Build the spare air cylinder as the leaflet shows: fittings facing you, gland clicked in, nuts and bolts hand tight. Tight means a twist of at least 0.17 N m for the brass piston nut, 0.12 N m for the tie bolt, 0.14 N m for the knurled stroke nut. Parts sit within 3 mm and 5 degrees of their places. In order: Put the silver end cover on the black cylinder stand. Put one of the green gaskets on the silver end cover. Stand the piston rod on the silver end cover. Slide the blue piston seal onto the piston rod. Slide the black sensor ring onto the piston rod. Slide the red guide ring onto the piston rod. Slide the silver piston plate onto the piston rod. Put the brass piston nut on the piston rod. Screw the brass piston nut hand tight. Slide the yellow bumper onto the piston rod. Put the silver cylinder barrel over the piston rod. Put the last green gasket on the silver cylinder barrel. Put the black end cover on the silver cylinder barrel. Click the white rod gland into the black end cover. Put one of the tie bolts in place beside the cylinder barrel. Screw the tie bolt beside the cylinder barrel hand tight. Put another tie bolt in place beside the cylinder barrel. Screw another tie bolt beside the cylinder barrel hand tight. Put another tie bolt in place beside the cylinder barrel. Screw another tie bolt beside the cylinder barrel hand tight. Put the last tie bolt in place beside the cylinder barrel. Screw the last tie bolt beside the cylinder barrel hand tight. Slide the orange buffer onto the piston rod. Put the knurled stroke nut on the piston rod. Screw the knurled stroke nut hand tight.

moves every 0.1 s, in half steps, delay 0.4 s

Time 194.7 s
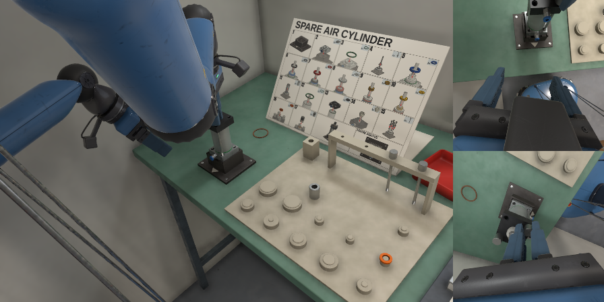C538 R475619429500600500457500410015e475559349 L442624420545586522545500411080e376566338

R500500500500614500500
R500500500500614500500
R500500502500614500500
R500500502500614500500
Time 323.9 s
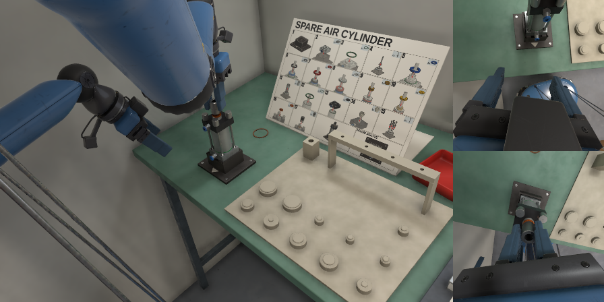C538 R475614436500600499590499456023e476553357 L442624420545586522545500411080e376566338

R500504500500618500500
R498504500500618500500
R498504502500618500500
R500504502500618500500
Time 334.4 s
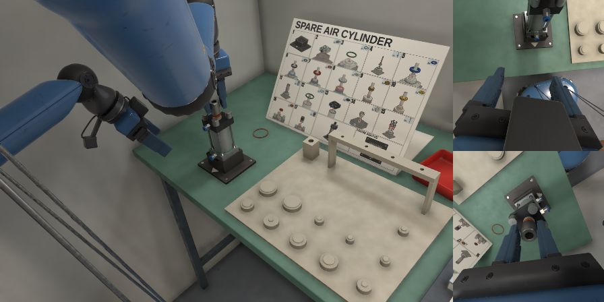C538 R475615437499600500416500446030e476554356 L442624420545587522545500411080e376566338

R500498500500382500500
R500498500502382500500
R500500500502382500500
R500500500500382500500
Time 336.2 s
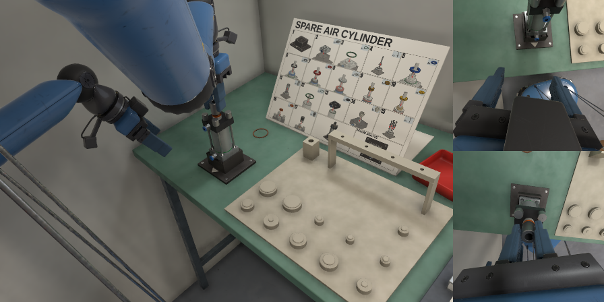C538 R475615436500600500573500432024e476553357 L442624420545586522545500411080e376566338

R500506500500618500500
R500506500500618500500
R500506502500618500500
R500506502500620500500
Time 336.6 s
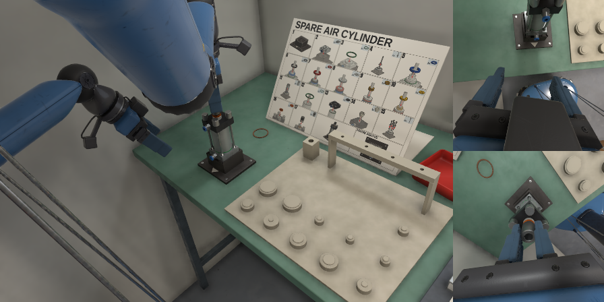C538 R475615436500600500494500400023e476553357 L442624420545586522545500411080e376566338

R500506502500618500500
R500506504500618500500
R500506504500620500500
R500506504500620500500
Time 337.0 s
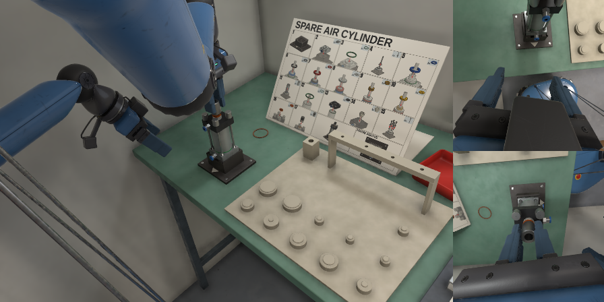C538 R475615436500600500419500442023e476554356 L442624420545586522545500411080e376566338

R500506504502618500500
R502506502502618500500
R502506502500618500500
R502506502500618500500
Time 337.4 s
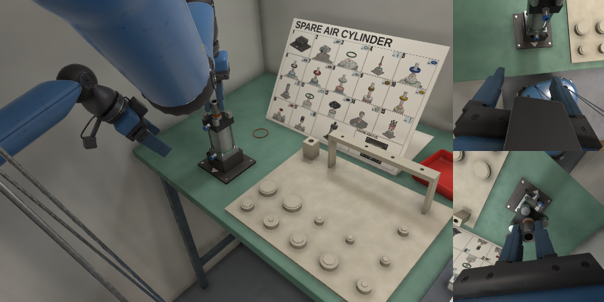C538 R475615436500600500404500527023e476553357 L442624420545586522545500411080e376566338

R502506502500618500500
R502506502500618500500
R502506502502620500500
R502506500502620500500
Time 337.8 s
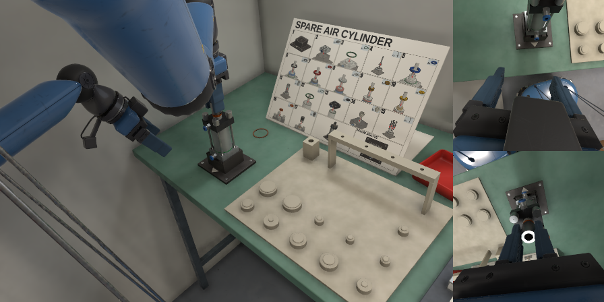C538 R475615436500600500460500592023e476554356 L441624420545586522545500411080e376566338

R504506500502618500500
R504506500500610500515
R504506500500570500507
hold
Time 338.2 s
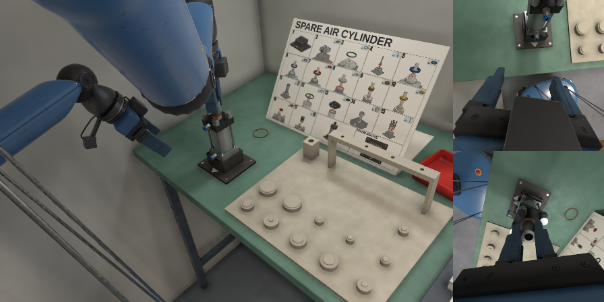C538 R475615436500600500546500589023e475554356 L441624420545586522545500411080e376566338

R502506500
R500500502500492500500
R500490500500452500500
R500482500502408500500
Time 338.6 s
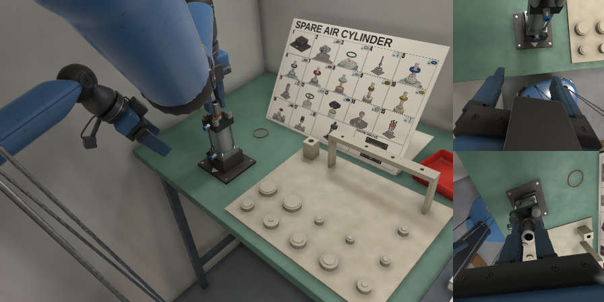C538 R475615436500600500585500553030e476554356 L442624420545586522545500411080e376566338

R500480500502386500500
R500480498500382500500
R500482498498384500500
R500484500500384500470
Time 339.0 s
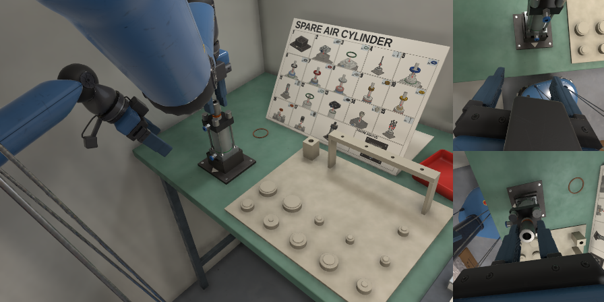C538 R476614437500600500560499580030e476554356 L442624420545587522545500411080e376566338

R500488502500382500500
R500496500500382500500
R498500500500382500500
R500500498500382500500
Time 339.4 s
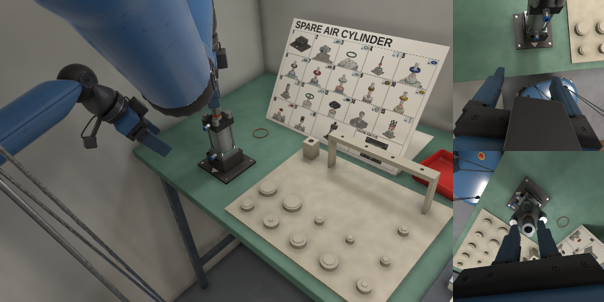C538 R475610436500600500487500599030e476554356 L442624420545586522545500411080e376566338

R500498498500384500500
R500500500500384500500
R500500500500382500500
R500500500500382500500
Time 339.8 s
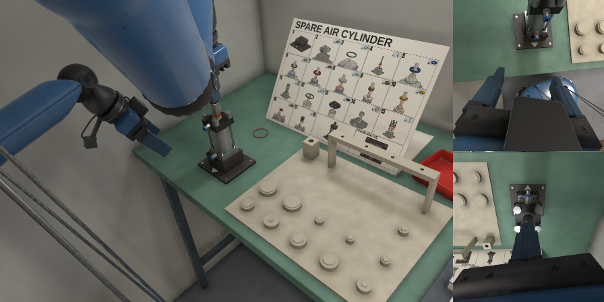C538 R475609436499600500409499542000e476554356 L442624420545586522545500411080e376566338

R500498500500382500500
R500498500500384500500
R500500500502384500500
R500500500502382500500
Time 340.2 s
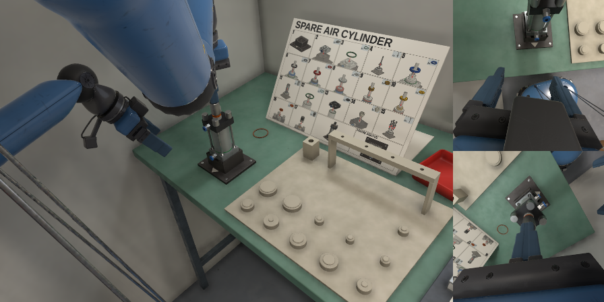C538 R475609436499600500410499456000e476553357 L442624420545587522545500411080e376566338

R500500500500382500500
R500500500500382500500
R500500500500382500500
R500500500500384500500
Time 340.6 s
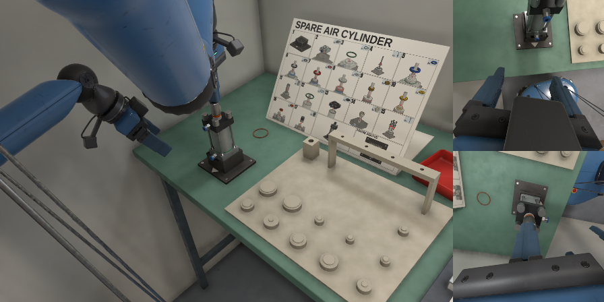C538 R475609436499600500477500403000e476553357 L442624420545587522545500411080e376566338

R500502500500382500500
R500506498502398500500
R500514498502482500500
R500518500500570500500
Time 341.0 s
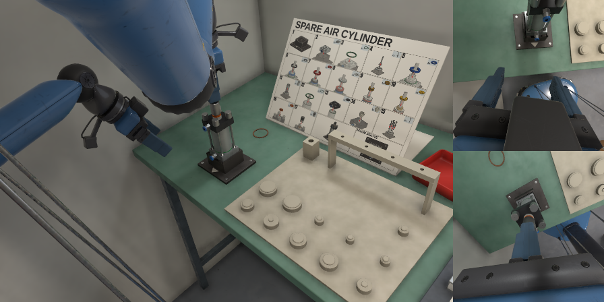C538 R475609436500600499561499421000e476553357 L442624420545587522545500411080e376566338

R500520498498610500500
R500520500498620500500
R500520500498622500500
R500520500500620500500
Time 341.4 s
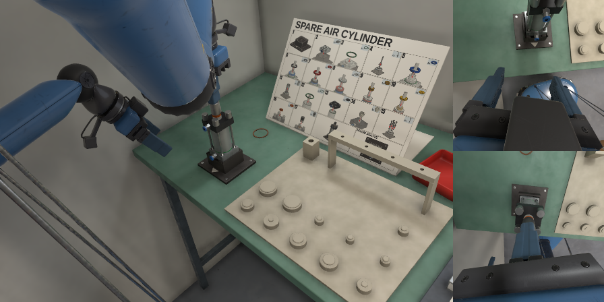C538 R475610436500600500574500433000e476553357 L442624420545586522545500411080e376566338

R500520500500620500500
R500520502500620500500
R500518502500620502500
R500518502500620502500
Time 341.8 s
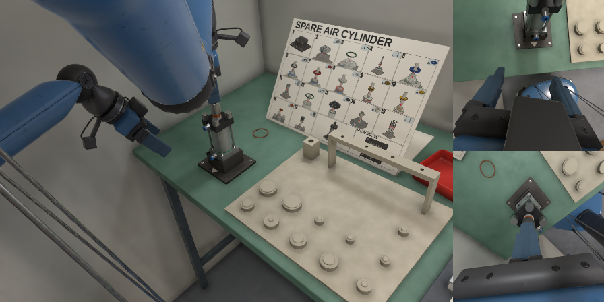C538 R475610436500600500495500400000e476553357 L442624420545586522545500411080e376566338

R500518504500620500500
R500520504500620500500
R500524504500620502500
R502528504500622502500
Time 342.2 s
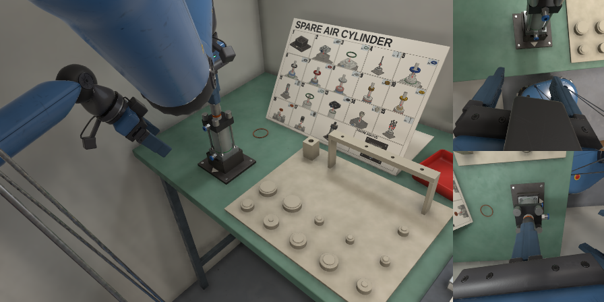C538 R475610436500600500419500441000e476553357 L441624420545586522545500411080e376566338

R502534504500620500500
R504538504500620500500
R504538504500620500500
R504540504500620500500
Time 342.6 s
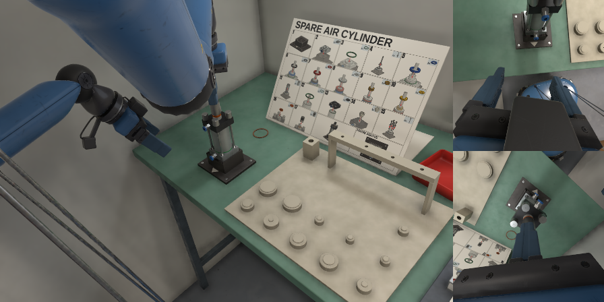C538 R475610436500600500403500526000e476553357 L441624419545586522545500411080e376566338

R504538502500620500500
R504538502500620500500
R506538501500622500500
R506538499500622500500
